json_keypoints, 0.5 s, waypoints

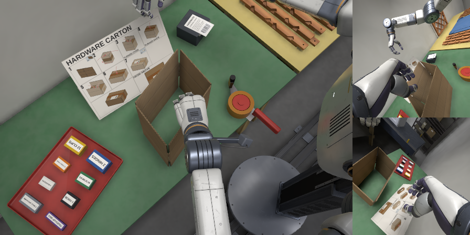R 668 -255 1258, -1 -3 -100, 42 90 -3, 35, tips 15 22 124, 21 71 125, 4 72 125, -13 72 121, -27 74 109. L 464 43 1239, 13 -31 -94, -37 86 -34, 18, tips 15 -30 124, 21 -63 125, 4 -63 125, -13 -64 122, -27 -65 109. Base. Camera 418 381 2030, 10 -36 -93, -96 -27 0
{"right": {"points": [669.3, -251.3, 1377.4, 656.0, -279.8, 1258.4, 679.2, -230.3, 1256.6], "thumb": [15.3, 22.0, 124.4], "index": [20.6, 71.3, 125.0], "middle": [4.1, 71.8, 125.2], "ring": [-12.8, 72.2, 121.3], "little": [-27.5, 73.6, 108.8]}, "left": {"points": [448.2, 80.1, 1352.1, 457.2, 59.1, 1232.8, 471.3, 26.0, 1245.8], "thumb": [15.1, -30.0, 124.3], "index": [20.8, -63.4, 125.0], "middle": [4.0, -63.0, 124.9], "ring": [-12.5, -64.0, 121.9], "little": [-27.0, -65.3, 109.5]}, "base": [0.0, 0.0, 0.000]}

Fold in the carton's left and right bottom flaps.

{"right": {"points": [669.6, -251.6, 1377.2, 656.3, -280.2, 1258.2, 679.6, -230.6, 1256.3], "thumb": [15.4, 22.0, 124.4], "middle": [4.2, 72.2, 125.2], "little": [-27.5, 73.4, 108.8]}, "left": {"points": [448.3, 80.1, 1352.1, 457.3, 59.3, 1232.7, 471.5, 25.9, 1245.9], "thumb": [15.1, -30.2, 123.6], "index": [20.8, -63.3, 125.0], "middle": [4.1, -63.7, 124.9], "ring": [-12.5, -64.0, 122.0], "little": [-27.1, -65.4, 109.5]}, "base": [21.9, 34.1, -0.072]}
